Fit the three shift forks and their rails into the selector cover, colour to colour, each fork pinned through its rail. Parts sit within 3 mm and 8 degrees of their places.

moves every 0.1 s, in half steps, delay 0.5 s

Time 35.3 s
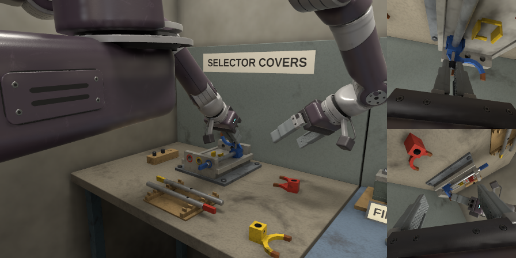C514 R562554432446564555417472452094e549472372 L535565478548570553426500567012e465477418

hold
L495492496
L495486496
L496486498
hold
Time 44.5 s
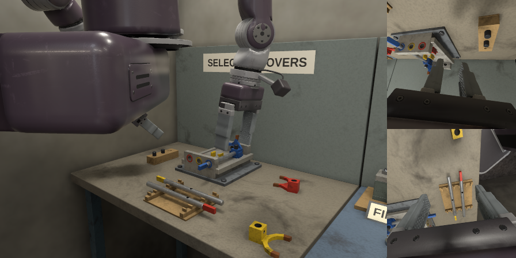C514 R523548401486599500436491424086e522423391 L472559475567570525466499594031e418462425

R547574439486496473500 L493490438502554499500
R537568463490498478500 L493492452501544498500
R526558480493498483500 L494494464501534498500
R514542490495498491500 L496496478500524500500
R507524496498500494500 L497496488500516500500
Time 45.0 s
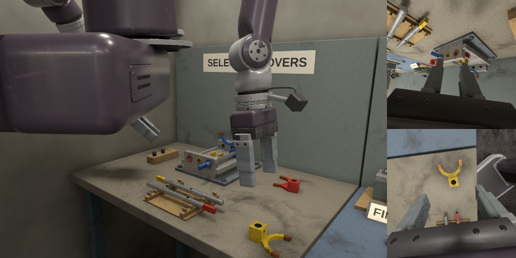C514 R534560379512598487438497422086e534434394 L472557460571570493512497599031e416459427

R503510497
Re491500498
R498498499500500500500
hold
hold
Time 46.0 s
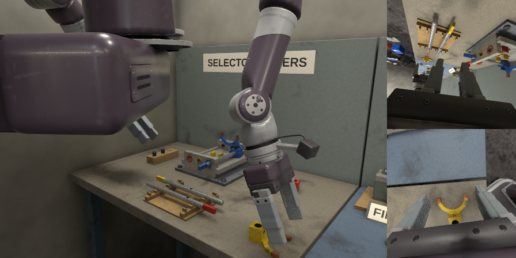C514 R543578369529593479440500420086e542458396 L470556448563570467550496587031e417461428

hold
R500514500
R502528499
R502532499498500501500
R501528498
R501524498
R501518496 L498498499
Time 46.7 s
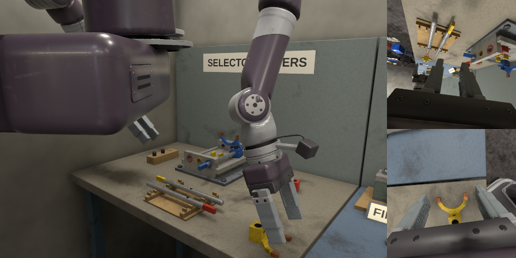C514 R543578370529593479440500420086e541458396 L471556448563570467550496587031e418461428

R499512496
R499508498502500499483
hold
hold
hold
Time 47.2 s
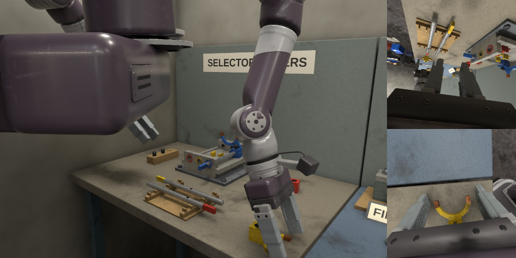C514 R544586370529593478440499420086e542466396 L471556448563570467550496587031e418461428

hold
hold
hold
R502504499
R502502499
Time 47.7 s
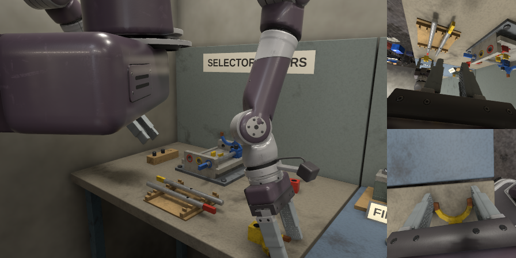C514 R544588369529593478440500420071e543468396 L470556448563570467550496587031e418461428

R499488502
R495470505498498499500
R487456506497500497497
R478450510496500495500
R471454516496500493500
R467460522493500491500
R465466524491500490500
R465468524491498490490
R475458530493490491500
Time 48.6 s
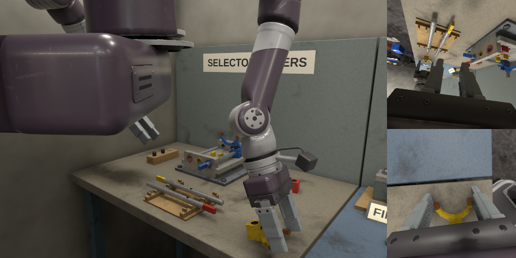C514 R544584370529593478440500420071e540463398 L471556448563570467550496587031e418461428

R488446539496480493500
R493440564498468492500
R492442589498460492500
R490448607496454493500
R489454617498452492500
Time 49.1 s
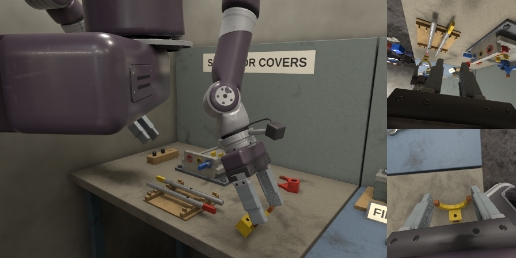C514 R535572376537588472440499420070e523455411 L471556448563570467550496587031e418461428

R488462622500452492500
R486466622500452492500
R487470624502450491500
R485474625502450491500
R485478627504450491500
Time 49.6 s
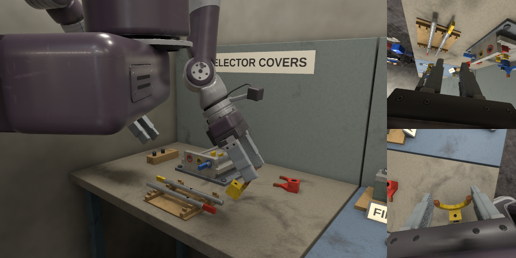C514 R533559393549585480463500407070e505441415 L471556448563570467550496587031e418461428

R485482627504450491500
R483488627504450493500
R483494627504450493500
R483500617507452494500
R483506602507454494500
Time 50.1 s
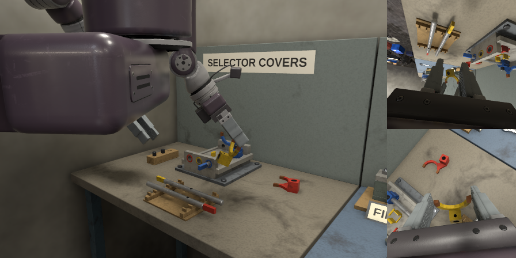C514 R530550430560580507512499401070e492435416 L471556448563570467550496587031e418461428

R487516580505462495500
R489522559505470496500
R493526535504478499500
R496524516502486499500
R499514502
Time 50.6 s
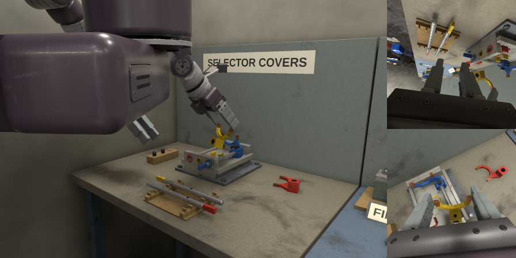C514 R526548464557574536554499416070e489440419 L471556448563570467550496587031e418461428

hold
hold
hold
hold
R501496496
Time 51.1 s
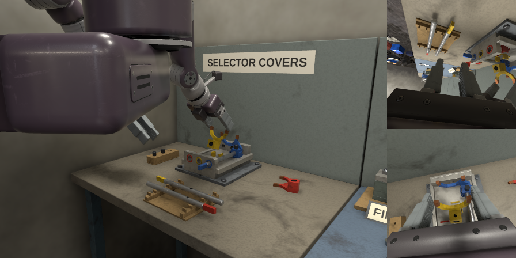C514 R524554479548571552574500432070e491449422 L471556448563570467550496587031e418460428

hold
hold
hold
hold
hold
hold
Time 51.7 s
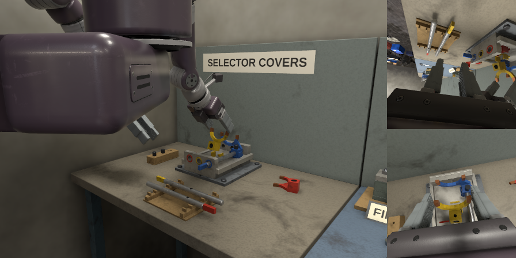C514 R524554479548571552574500433070e491449422 L471556448563570467550496587031e418461428

Re503506487
R499498496
hold
hold
Re501506481
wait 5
R499496496
hold
R499496496503498497500
R498496499508498492500
R498496499513498486500
R498496499517498485500
R498496499517498485500
R498498499516500483500
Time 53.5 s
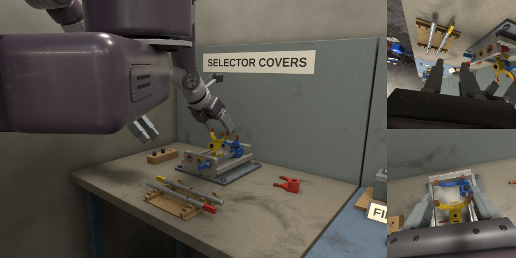C514 R524554478548571552574500433070e492449422 L471556448563570467550496587031e418461428

R499500498514500484500
R499502498511500489500
R498504499508498492500
R499506496
R499506496
